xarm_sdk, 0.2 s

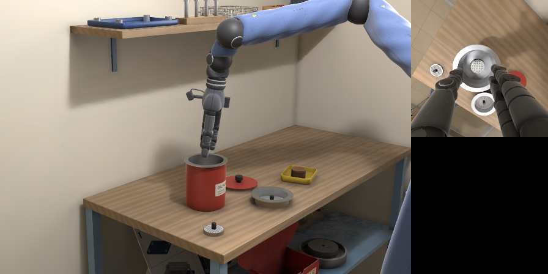R 832 -21 208, 11 7 -99, 58 -82 1, 61, tips 0 -49 190, 15 36 192, -15 33 192. Base. Camera -292 1250 708, 64 -72 -27, -74 -67 1
arm.set_servo_cartesian([832.2, -21.4, 208.1, 179.5, -7.3, 35.5])
arm.set_gripper_position(340)
arm.move_thumb(0.0, -48.9, 189.6)
arm.move_index(15.2, 35.9, 191.6)
arm.move_middle(-15.2, 33.1, 191.9)
base.move(0.0, 0.0, 0.0)

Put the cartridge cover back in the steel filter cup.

arm.set_servo_cartesian([832.6, -21.7, 207.4, 179.5, -7.1, 35.4])
arm.set_gripper_position(355)
arm.move_thumb(0.0, -51.9, 189.6)
arm.move_index(15.2, 36.2, 191.6)
arm.move_middle(-15.2, 33.0, 191.9)
